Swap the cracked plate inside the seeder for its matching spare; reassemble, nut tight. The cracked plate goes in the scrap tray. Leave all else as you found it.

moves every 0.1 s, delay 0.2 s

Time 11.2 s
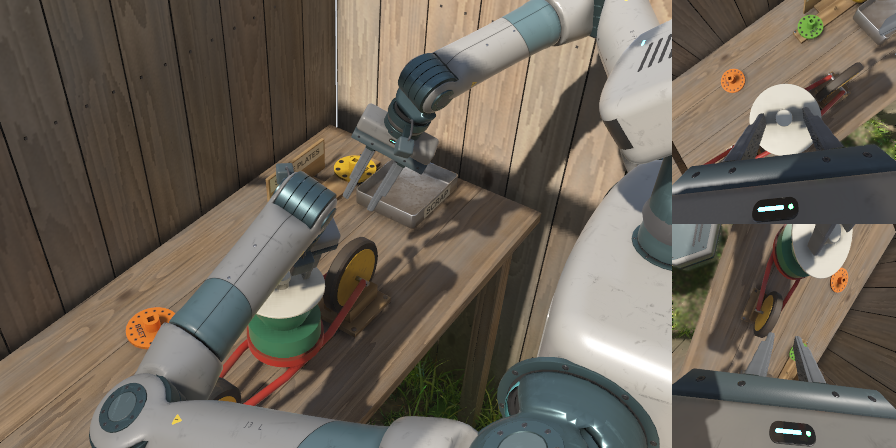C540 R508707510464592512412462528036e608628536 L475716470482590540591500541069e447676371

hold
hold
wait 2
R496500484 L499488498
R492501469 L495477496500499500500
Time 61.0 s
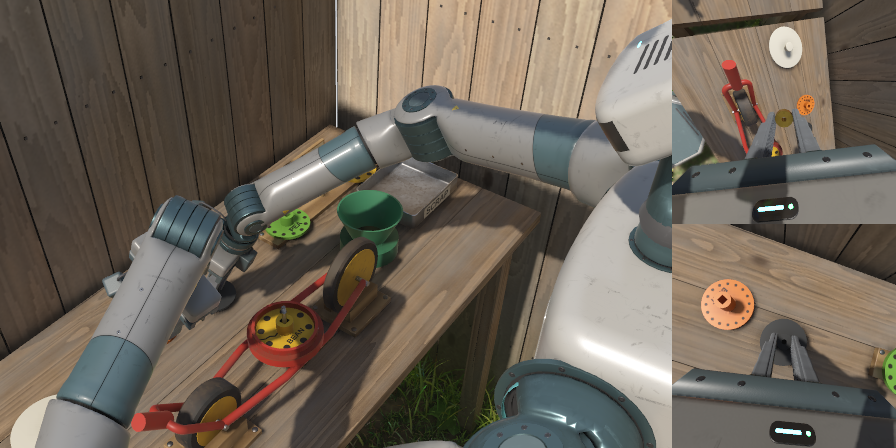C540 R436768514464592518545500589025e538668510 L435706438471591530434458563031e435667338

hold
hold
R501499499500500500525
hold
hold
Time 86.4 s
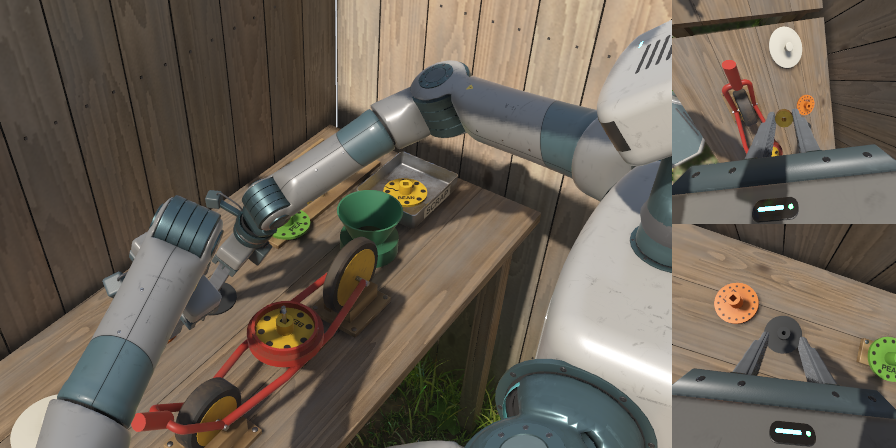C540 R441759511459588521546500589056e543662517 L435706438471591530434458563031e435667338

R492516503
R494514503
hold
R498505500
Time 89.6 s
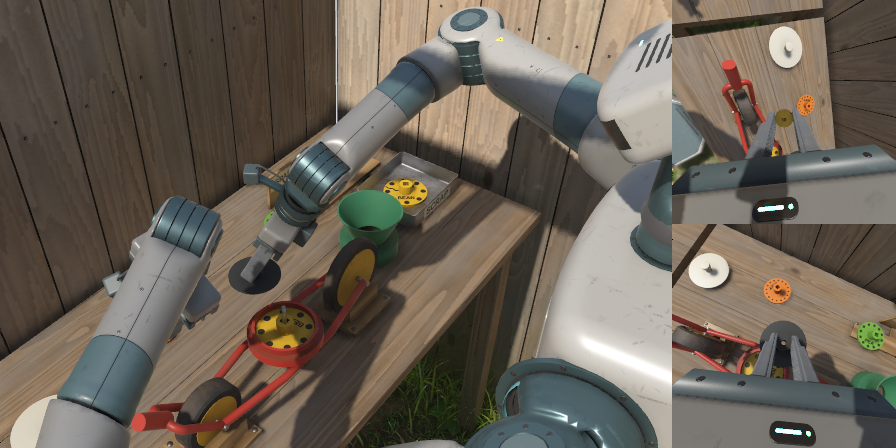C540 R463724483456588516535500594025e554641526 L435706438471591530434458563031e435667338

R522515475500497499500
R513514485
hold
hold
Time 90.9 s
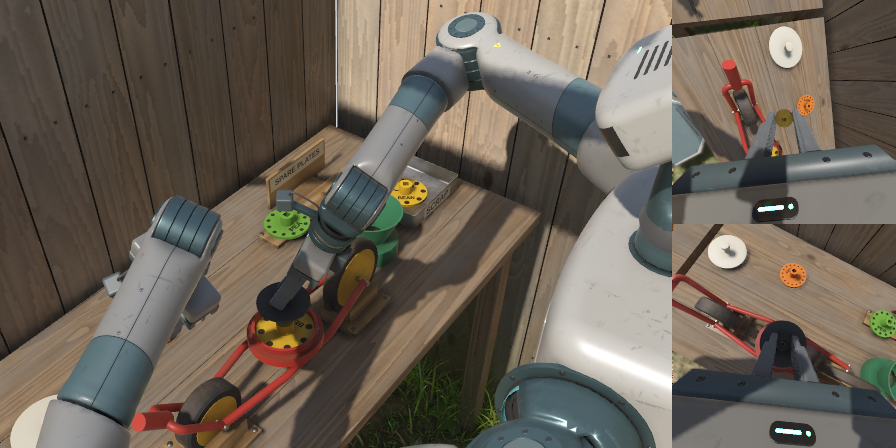C540 R475726470455588515530500595025e554644525 L435706438471591530434458563031e435668338

R501506500
R501507500
R501507500
R501507499
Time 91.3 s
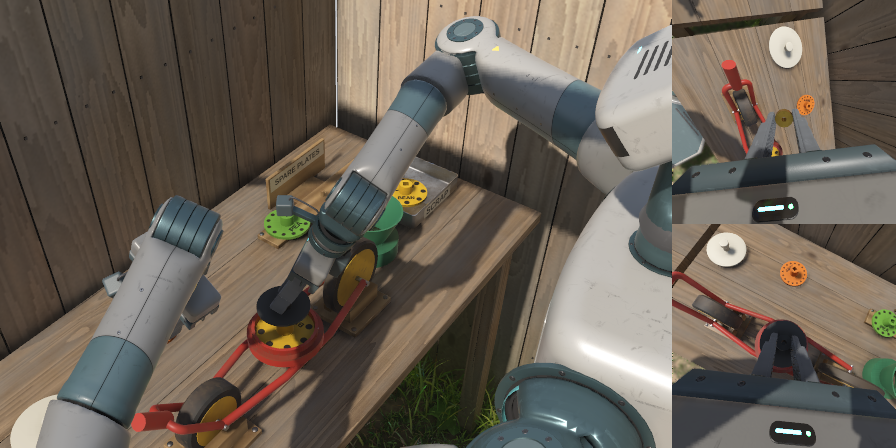C540 R475729470455588514530500595025e553646525 L435706438471591530434458563031e435668338

R501507499
R501507499
R501506499
R501504499
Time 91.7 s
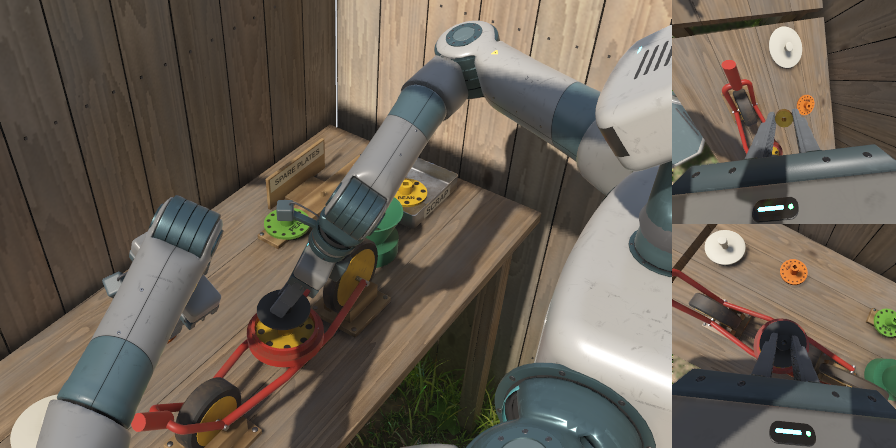C540 R474731470455588515530500595025e553648525 L435706438471591530434458563031e435668338

R501502499
hold
hold
hold
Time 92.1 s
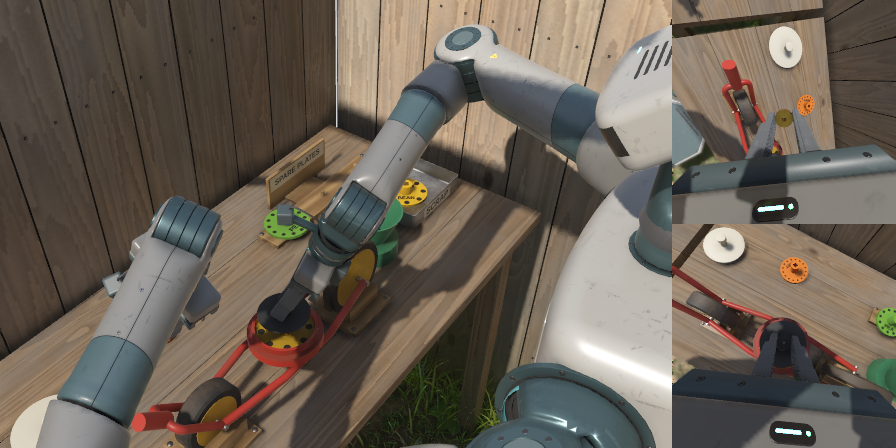C540 R474733470455588515530500595025e553649525 L435706438471591530434458563031e435668338

R501504499
R501508499
R501511499
R501511499e499507499
Re498502499
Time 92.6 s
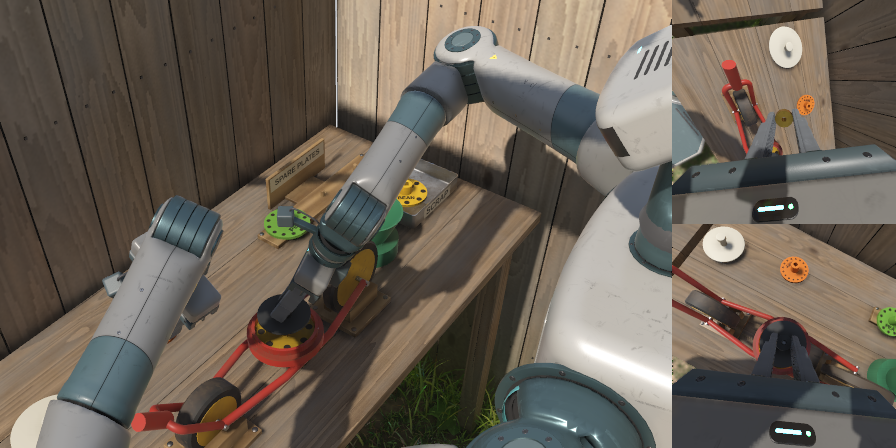C540 R474734470455588515530500595025e553650525 L435706438471591530434458563031e435668338

hold
hold
hold
hold
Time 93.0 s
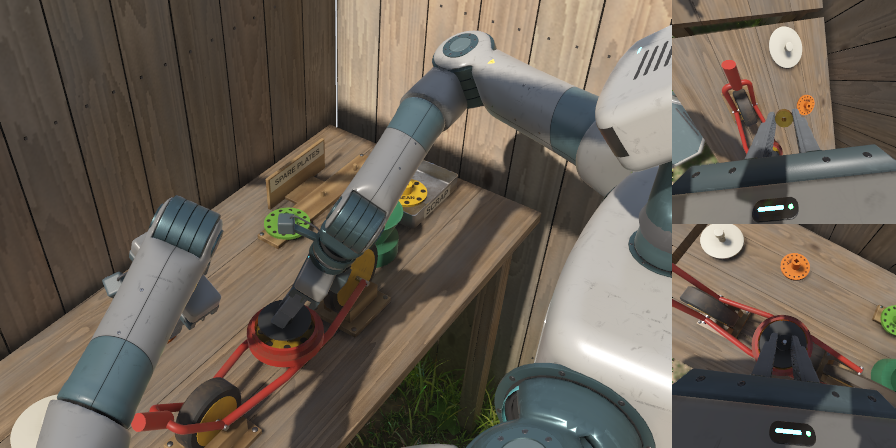C540 R475737470455588514530500595025e553651525 L435706438471591530434458563031e435668338

R501500500500500500525
hold
hold
hold
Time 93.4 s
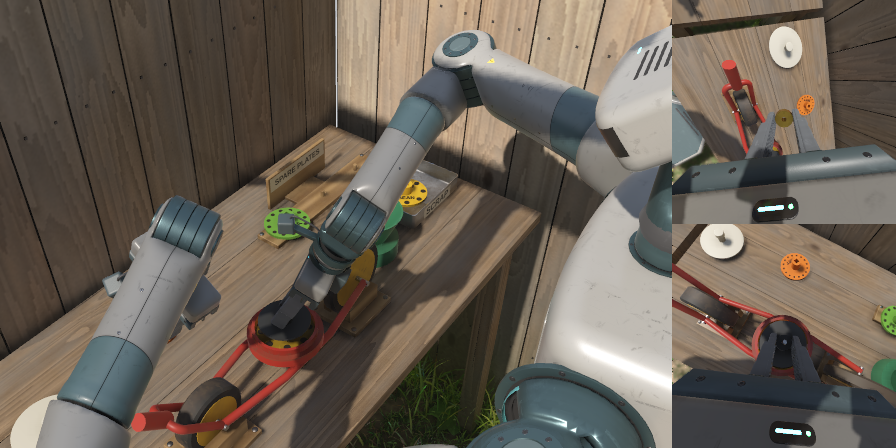C540 R475737470455588514530500595043e553651525 L435706438471591530434458563031e435668338

R504493499 L506502503499500499500
R509483497 L516507511497500497500
R515472500501498499500 L528513520494500495500
R521466507503495498500 L539519528492500492500
R528466519507491496497e524468513 L546522534490500491500
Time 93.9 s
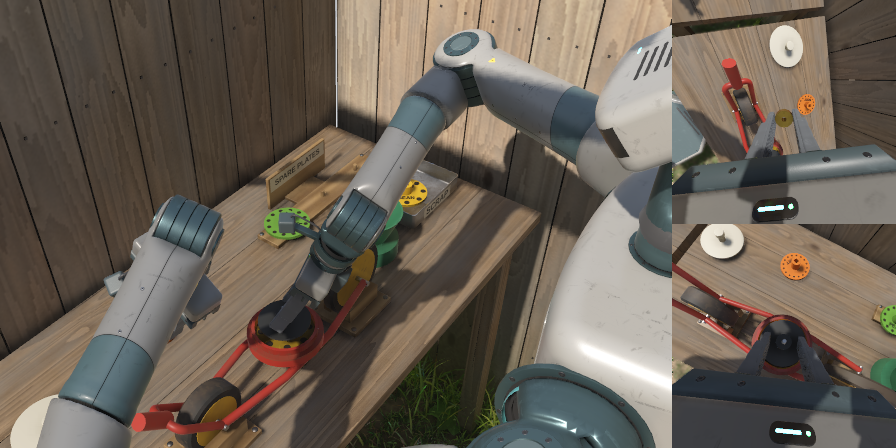C540 R475736470455588514531500595050e554651525 L436707439472591530434459563031e435668340

R534469533509487494500e535463516 L550524536489500490500e512505543
R539474543511485492500e545463517 L552524537489500490500e522508561
R542479550512484491500e554467519 L552525537489500490500
R544484554512483491497e557473515 L553525538489500490500
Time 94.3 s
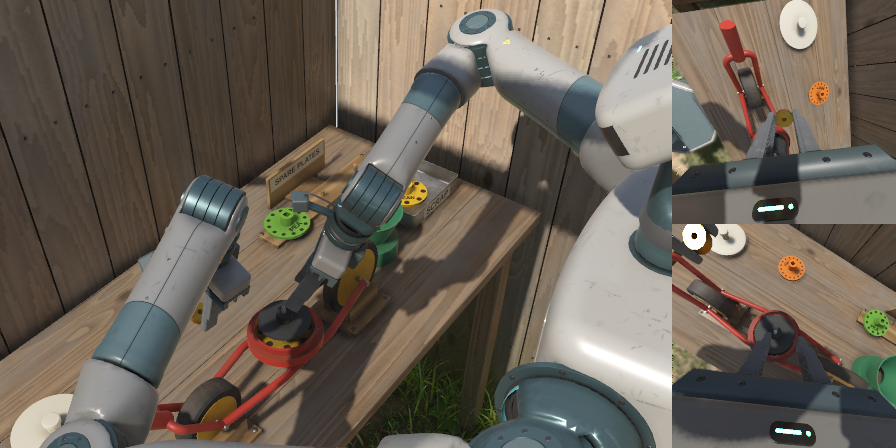C540 R482726474457589516523494597047e560642528 L448713449481596521431472567031e439670355

R545488556512482490500e561476514 L552524537489500490500
R545492557512482490500 L549523535490500490500
R544495558512482490500 L544520530491500491500
R544498557511483489496 L534515523493500493500
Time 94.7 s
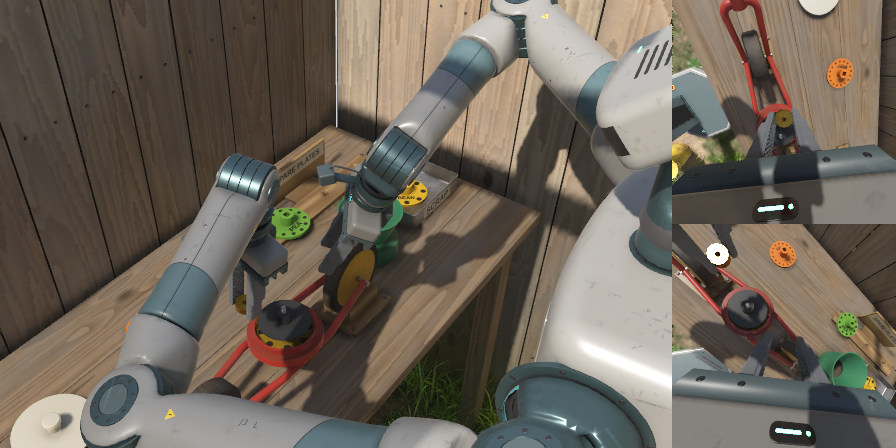C540 R495721490462590520504481598044e577633534 L464721460491599509429488569031e447673374

R543502558511483489500e557494503 L521508513
R543507557511482489500e556501501
R542512556511482489500e555510500
R541519553510482489497
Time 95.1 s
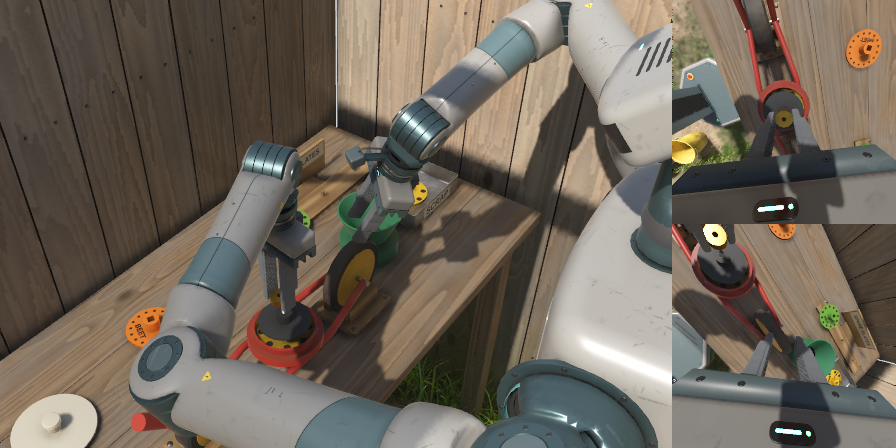C540 R507720506467591523486471595040e597630536 L474727468499600500428499569031e456674387

R538528550510482489500
R532536542509483489500
R524541531508485490500
R515535519506489492500
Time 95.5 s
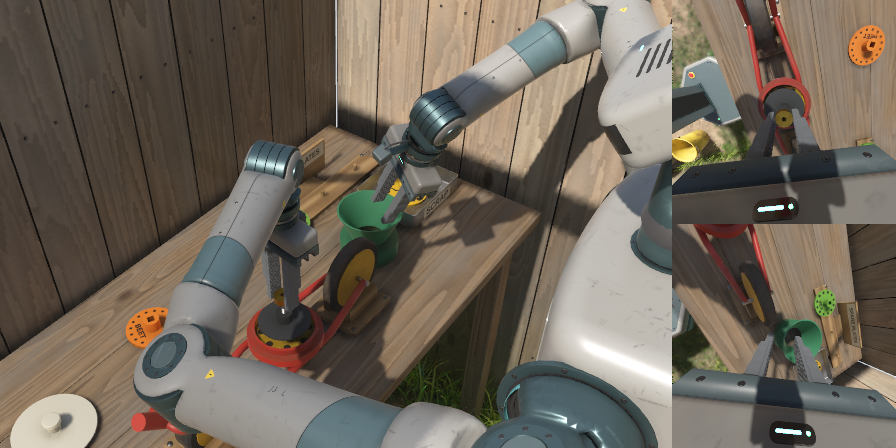C540 R521725525473592528463464585037e613633536 L476727469500600500428500569031e456675388

R508523509504493495500
L500499498
hold
hold
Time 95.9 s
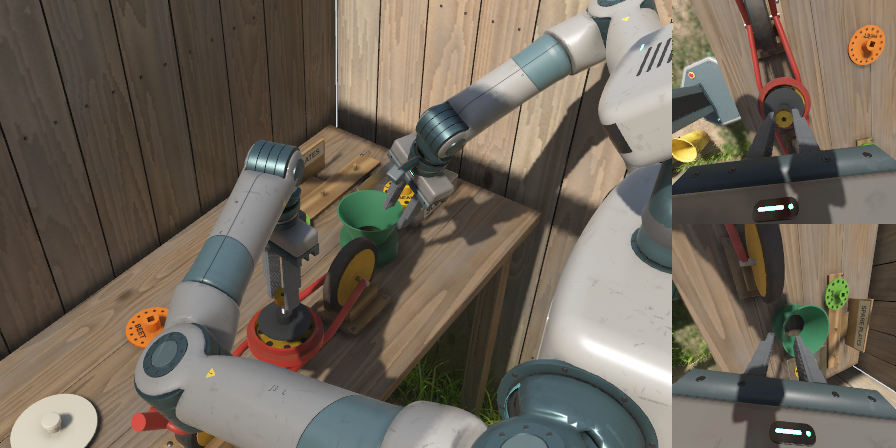C540 R527736534477593530448462577037e615637536 L476727469500600500428500569031e456675388

hold
hold
hold
hold
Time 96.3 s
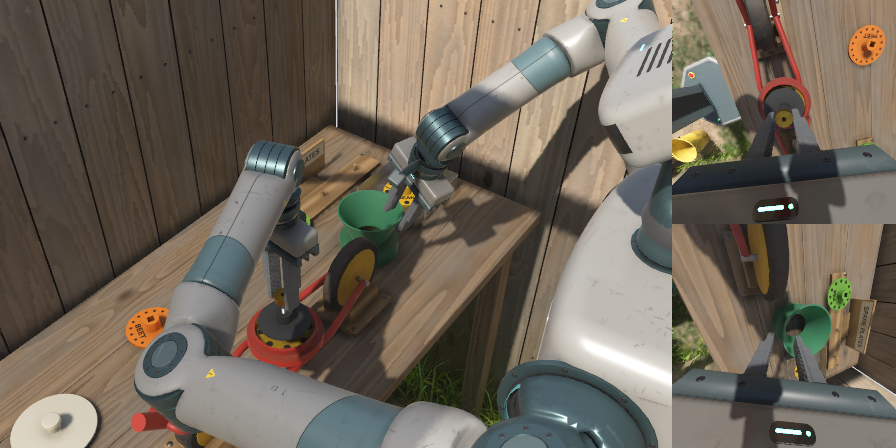C540 R527737534478592531447462576037e615637536 L476727469500600500428500569031e456675388

R500498498
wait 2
R500498498 L500502498
L500506498
L500508498
L500509499
L500507499
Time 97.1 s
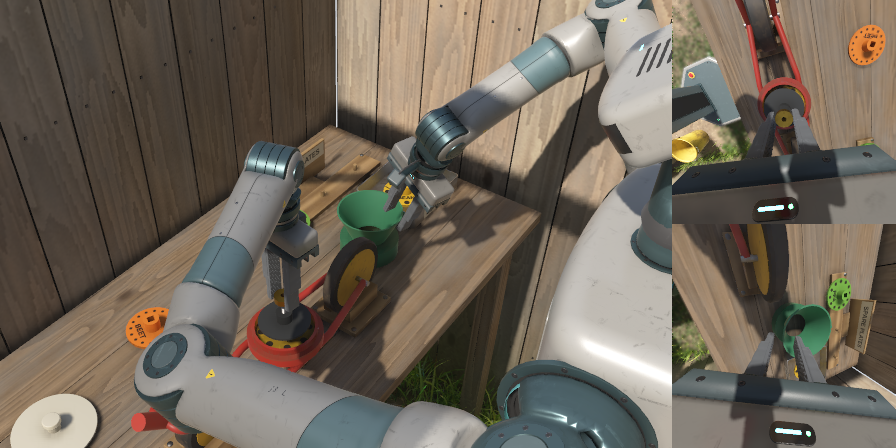C540 R527737534478592531447462576037e615637536 L476728469500600500428500569031e456675388

L500507499
L500505499
L501505498
hold
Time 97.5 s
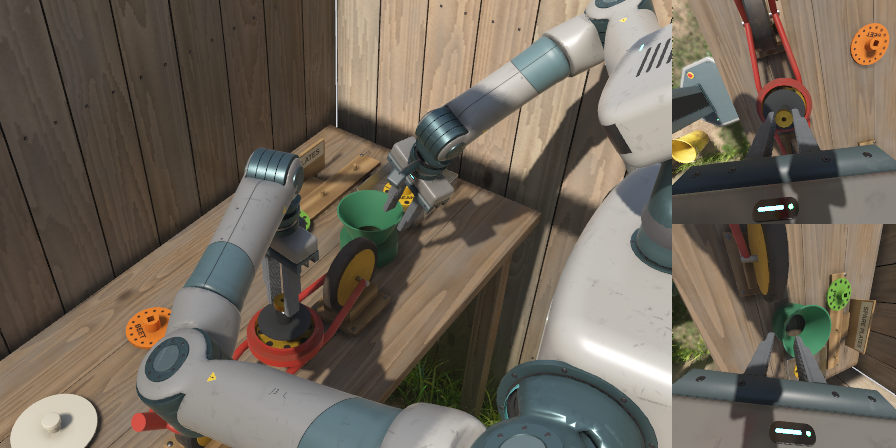C540 R527737534478592531447462576037e615637536 L476731469500600500428500570031e457676387

hold
hold
L501500498500522500500
L501500498500544500500
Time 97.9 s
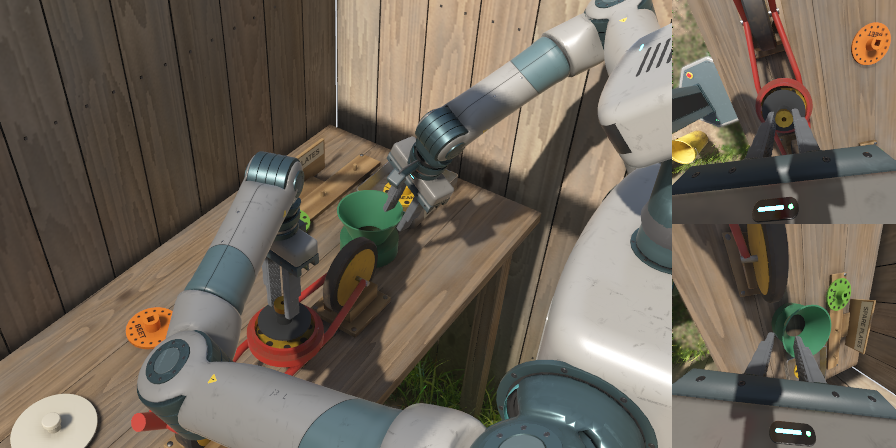C540 R527737534478592531447462576037e615637536 L476732469500600500428500569031e457677387

L501501498500563500500
L501501498500571500500
L501501498500574500500
L501501498500575500500
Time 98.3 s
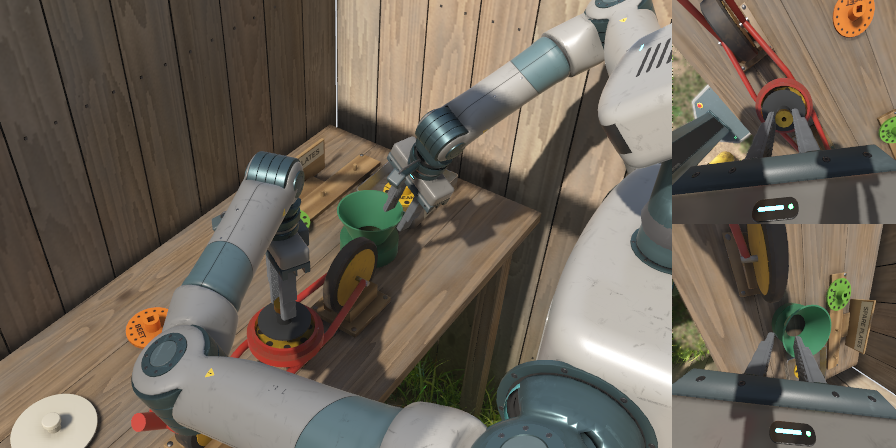C540 R527737534478592531447462576037e615637536 L476732469500600500463500593031e456674387

L501501498500576500500
L501501498500576500500
L501501498500576500500
L501501498500576500500
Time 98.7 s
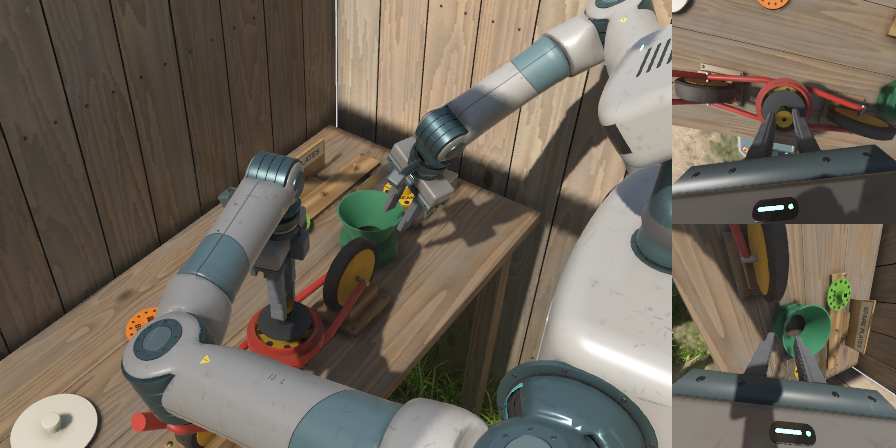C540 R527737534478592531447462576037e615637536 L476732469500600500540500592031e454669387

L501501498500576500500
L501501498500576500500
L501501498500576500500
L501501498500576500500e500493504
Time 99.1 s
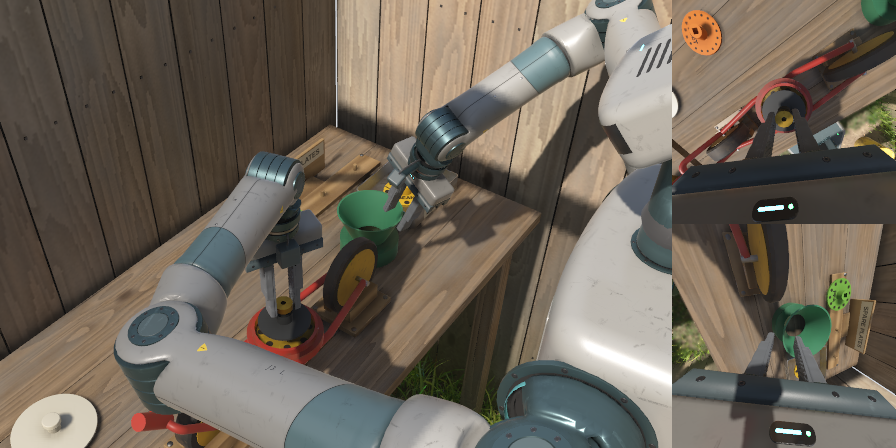C540 R527737534478592531447462576037e615637536 L476732470500600500593500536031e452665387

L501501498500575500500
L501501498500575500500
L501501498500575500500
L501501498500576500500
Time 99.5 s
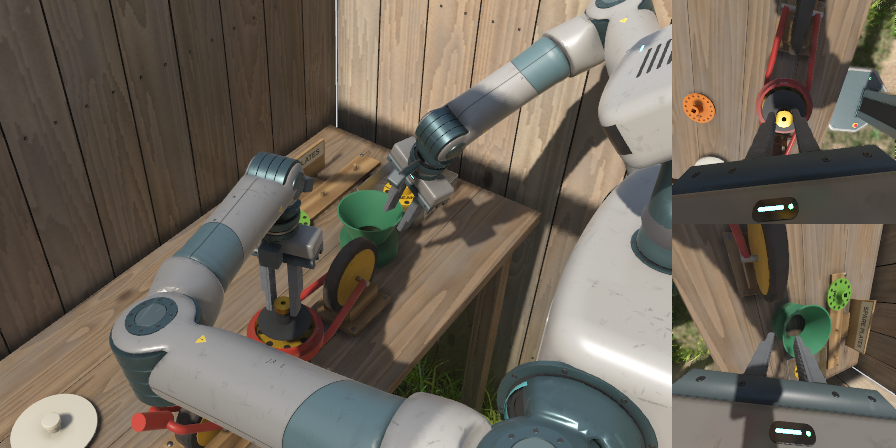C540 R527737534478592531447462576037e615637536 L476732470500600500591500459031e451661387

L500501498500576500500
L500501498500576500500
L500501498500576501500
L500501498500576501500
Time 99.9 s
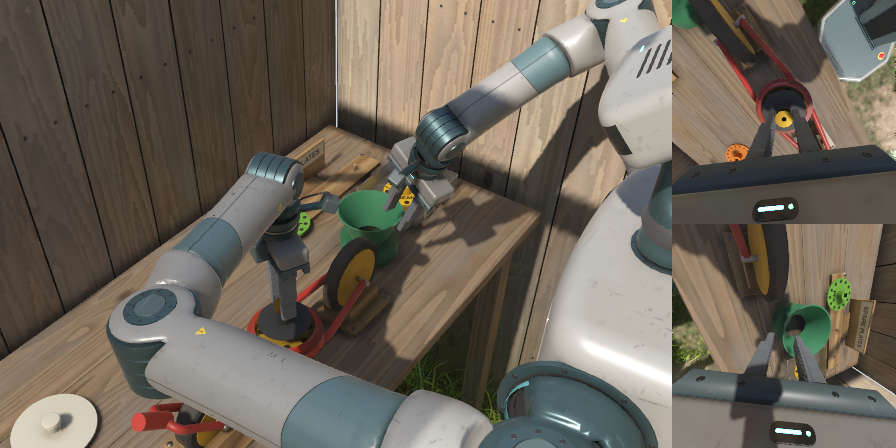C540 R527737534478592531447462576037e615637536 L476732469500600500535500406031e451658388

L500501498500576500500
L500501498500576500500
L500501498500576500500
L500501498500576500500
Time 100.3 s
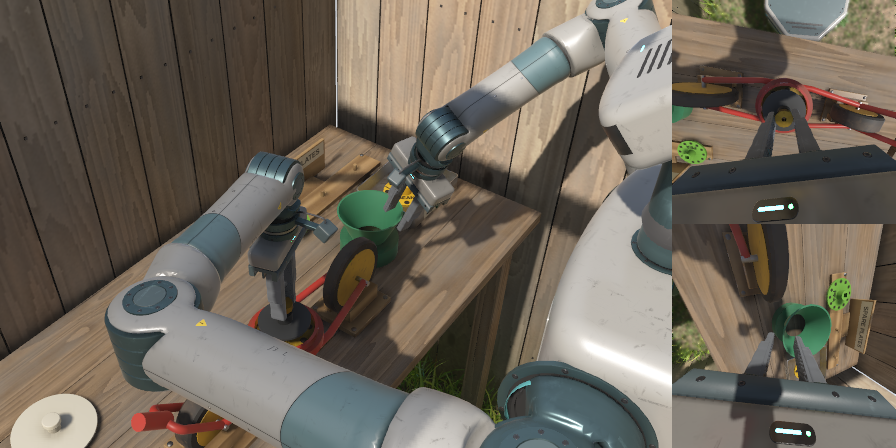C540 R527737534478592531447462576037e615637536 L476732469500600500458500409031e451656388

L501501498500575500500
L501501498500572500500
L501501498500554500500
hold
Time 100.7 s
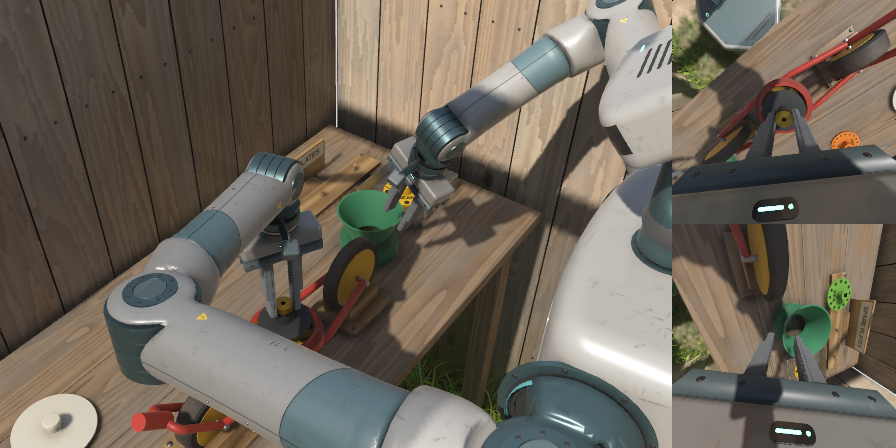C540 R527737534478592531447462576037e615637536 L476732469500600500406500466031e450654388

hold
hold
hold
hold
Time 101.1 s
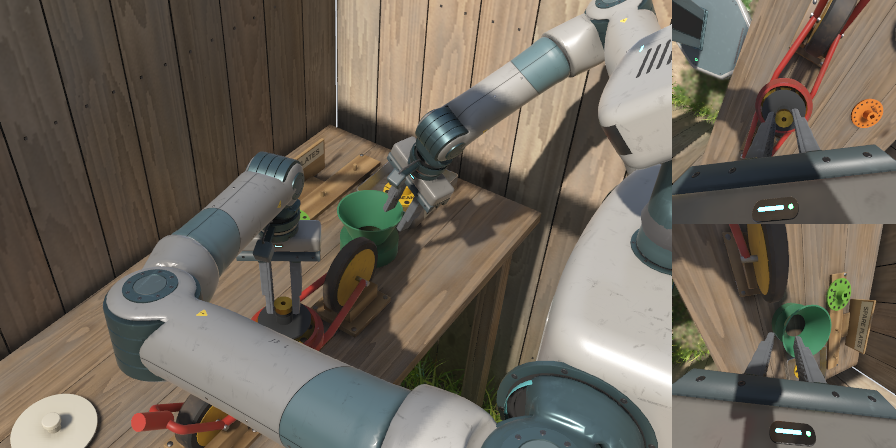C540 R527737534478592531447462576037e615637536 L476732469500600500400500503031e450652389

L500499498
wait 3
L501500499500499500510
L501501499500498500509
L501501499500495500500
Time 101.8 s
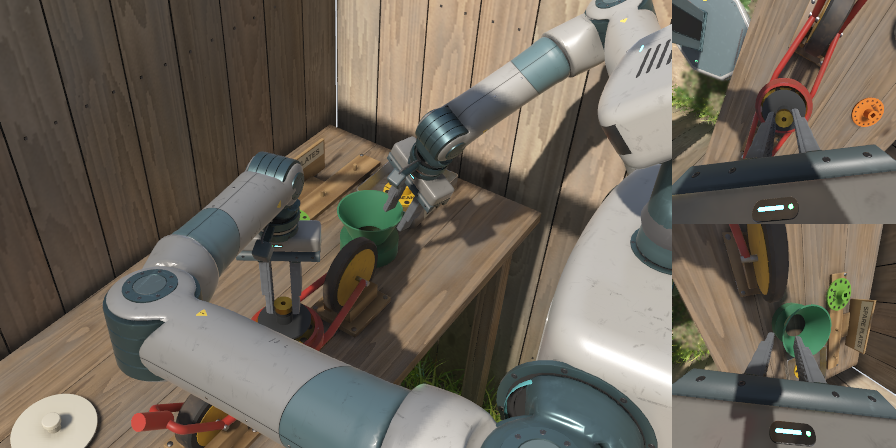C540 R527737534478592531447462576037e615637536 L476732469500600500400500503031e450652389

L501500499500488500500
L500499498500469500500
L500499498500449500500
L500499498500433500500
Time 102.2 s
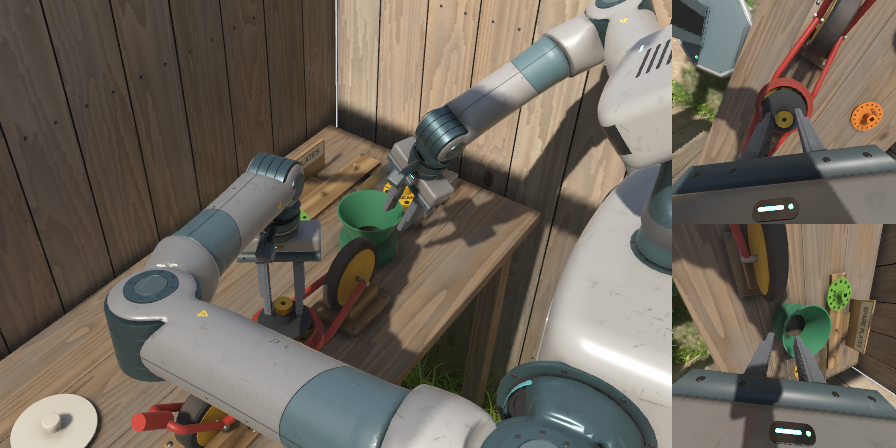C540 R527737534478592531447462576037e615637536 L476733469500600500400500496040e451653389

L500499498500425500500
L500499499500422500500
L501499499500421501500
L501499499500421501500
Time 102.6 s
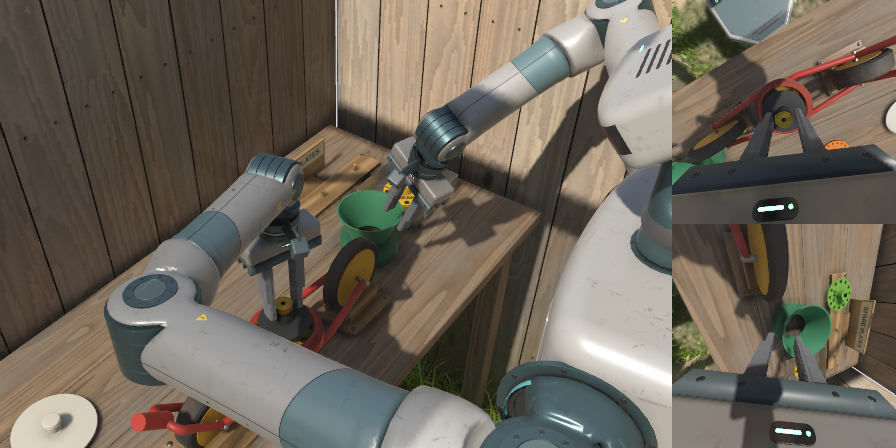C540 R527737534478592531447462576037e615637536 L476733469500600500424500435040e450654388

L501499499500421501500
L500499498501421500500
L500499498501421500500
L500499498501421500500
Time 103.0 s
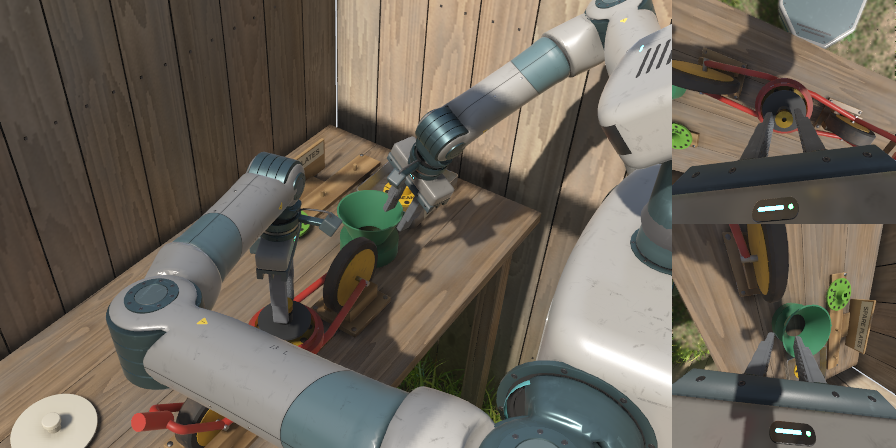C540 R527737534478592531447462576037e615637536 L476733470500600499496499400040e451656389

L501499499500421500500
L501499499500421500500
L501499498500421500500
L501499498500421500500
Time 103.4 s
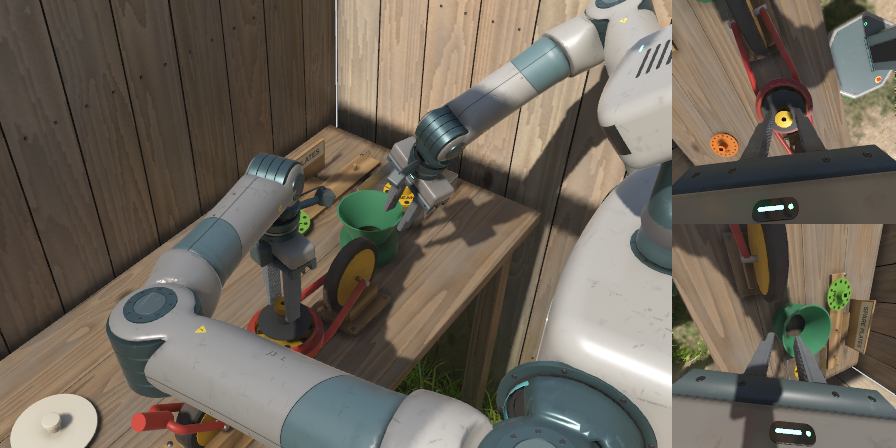C540 R527737534478592531447462576037e615637536 L476733469500600500564500423040e451658388

L500499498500421500500e504515500
L500499498500420501500
L500499499500420501500
L501499499500421501500
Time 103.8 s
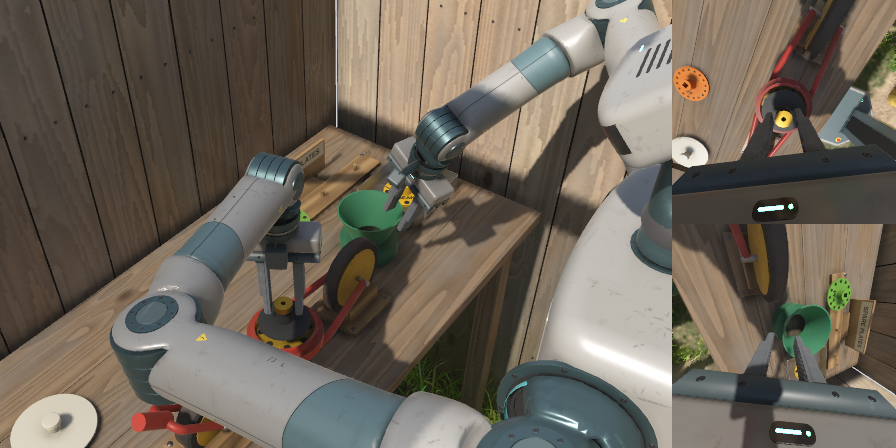C540 R527737534478592531447462576037e615637536 L476733469500600500600500505040e451661388

L500499499501421500500
L501500498500421500500
L500499498500421500500
L500499498500421500500
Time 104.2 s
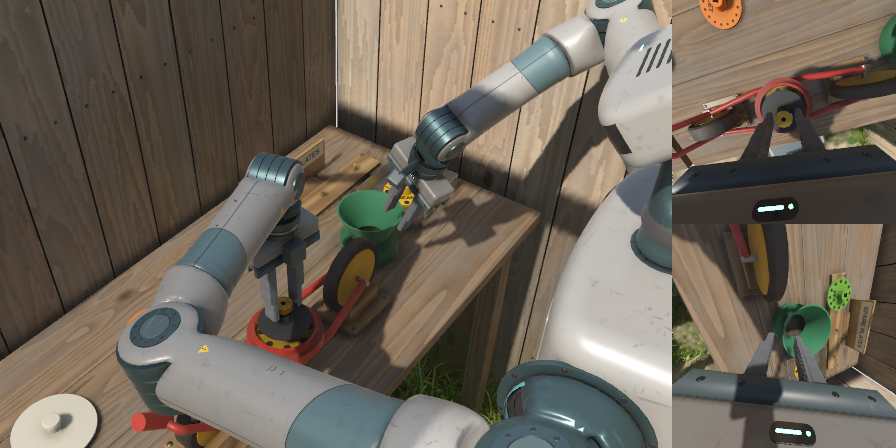C540 R527737534478592531447462576037e615637536 L476733469500600500563500577040e453665387

L500499499500421501500
L500499499500420501500
L501499499500424500500
L501499498500443500500
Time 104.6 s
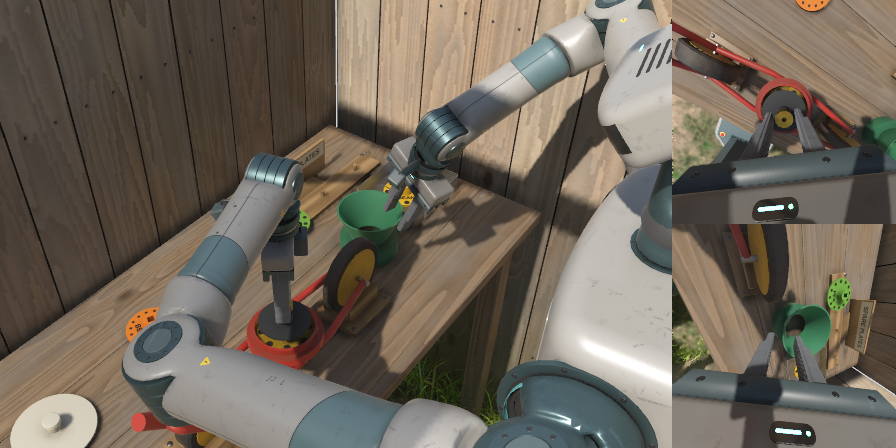C540 R527737534478592531447462576037e615637536 L476733469500600500486500599040e454670387

L500499498500467500460
hold
L501499498500497500500
L501499498500504500500
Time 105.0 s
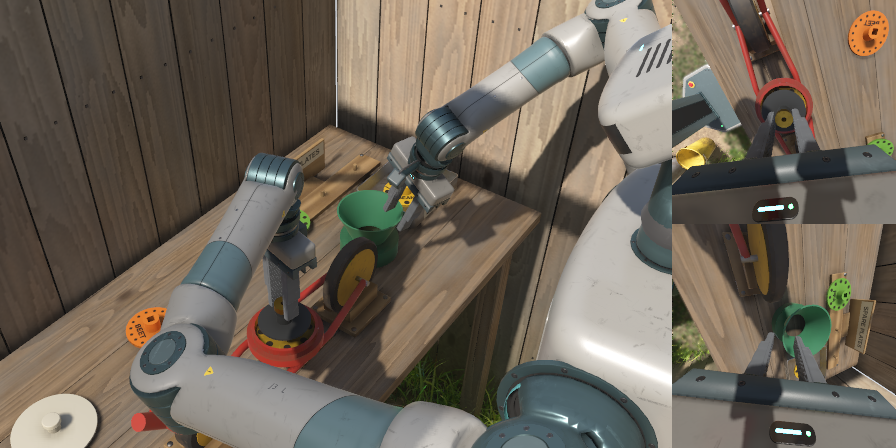C540 R527737534478592531447462576037e615637536 L476733469500600500435500576031e455674387

L501499498500512500500
L501499498500531500500
L501499498500551500500
L500499498500567500500
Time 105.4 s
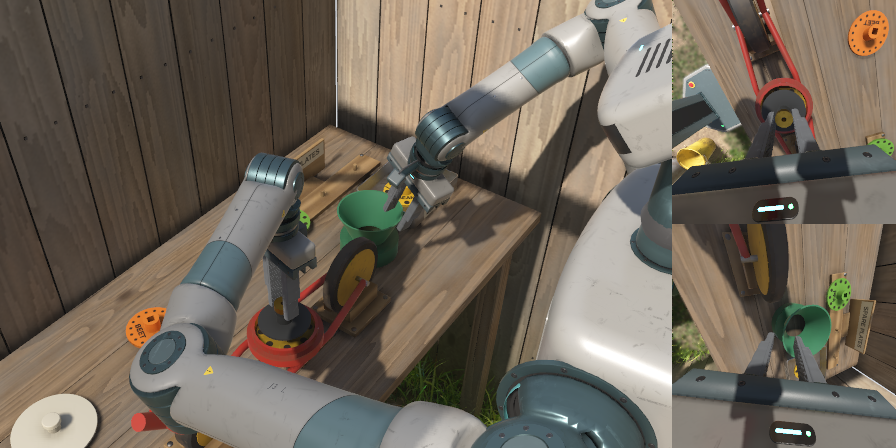C540 R527737534478592531447462576037e615637536 L476733469500600500437500578031e455674387

L500499498500575500500
L500499498500578500500
L500499498500579500500
L500499498500579500500
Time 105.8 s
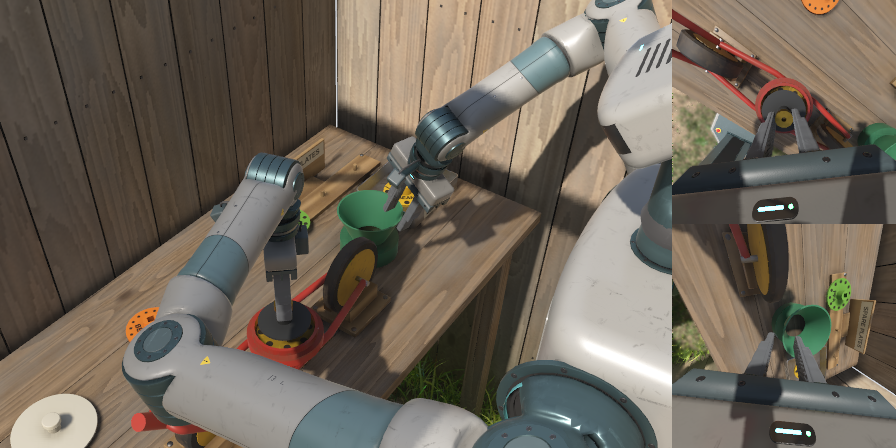C540 R527737534478592531447462576037e615637536 L476733469500600500499500600031e454670387

L501499498500579500500
L501499498500579500500
L501499498500579500500
L501499498500579500500
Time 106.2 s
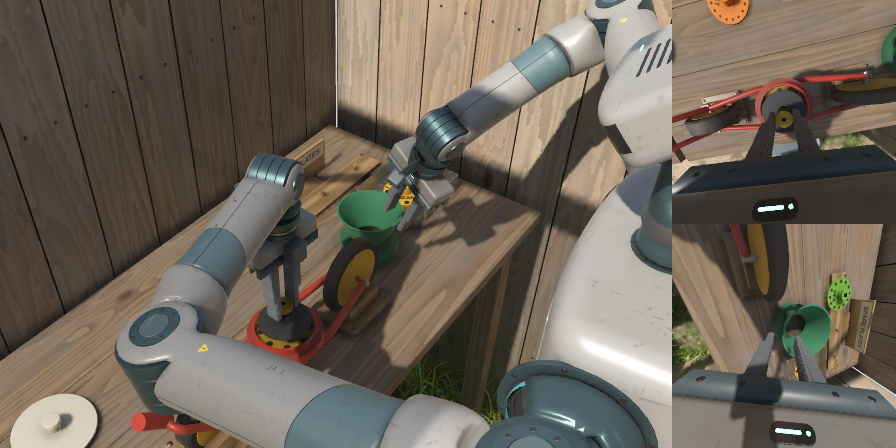C540 R527737534478592531447462576037e615637536 L476733469500600500573500568031e452665387

L501499498500579500500
L501499498500579500500
L501499498500580500500
L501499498500580500500
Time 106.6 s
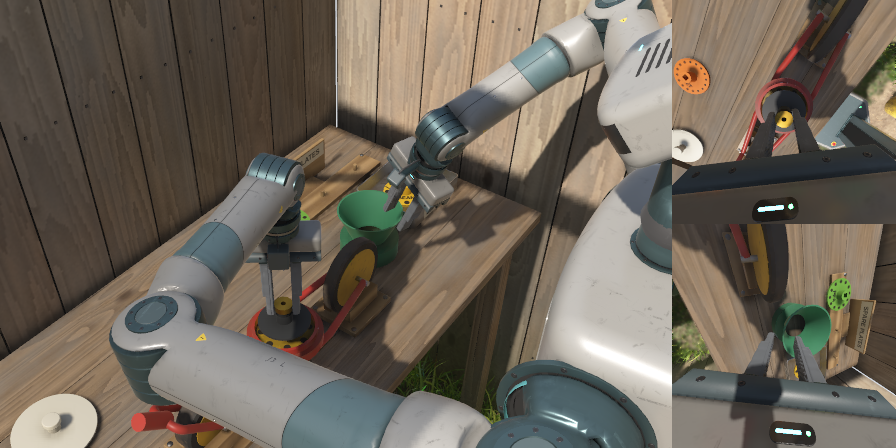C540 R527737534478592531447462576037e615637536 L476733469500600500600500492031e451661387

L501499498500580500500
L501500498500579500500
L501500498500579500500e501496503
L501500498500579500500
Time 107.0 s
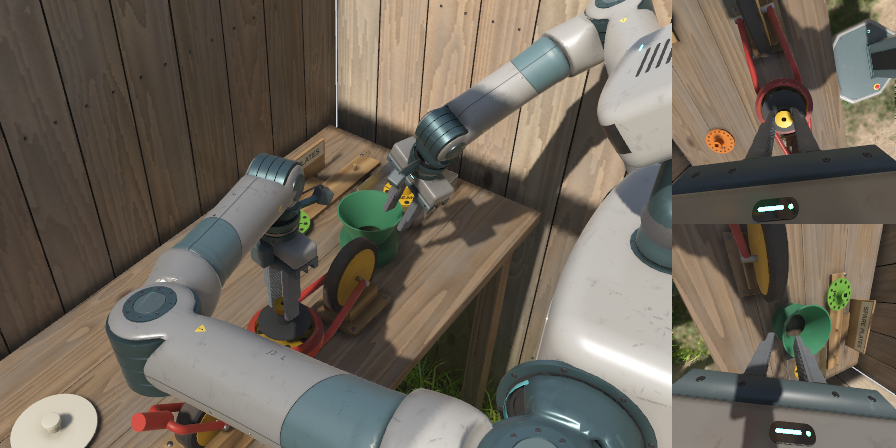C540 R527737534478592531447462576037e615637536 L476733469500600500561500421031e451658388

L501500498500579500500
L501500498500580500500
L501500498500580500500
L501500498500580500500
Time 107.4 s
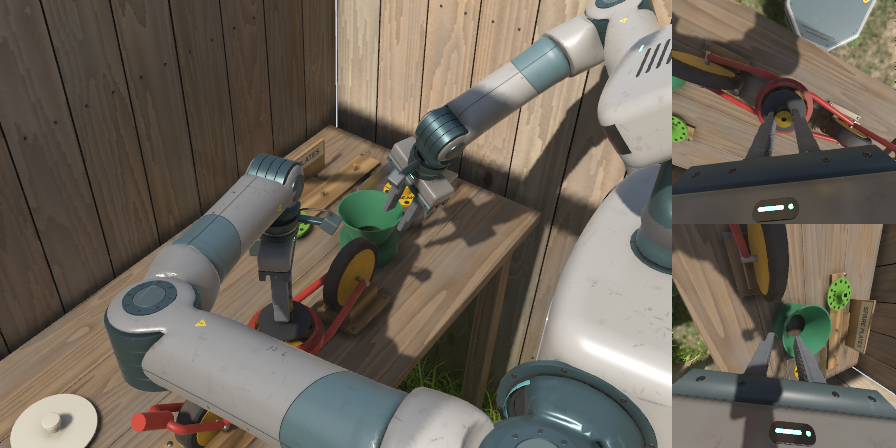C540 R527737534478592531447462576037e615637536 L476733469500600500483500401031e450656388

L501500498500579500500
L501500498500579500500
L501500498500575500500
L501500498500556500500
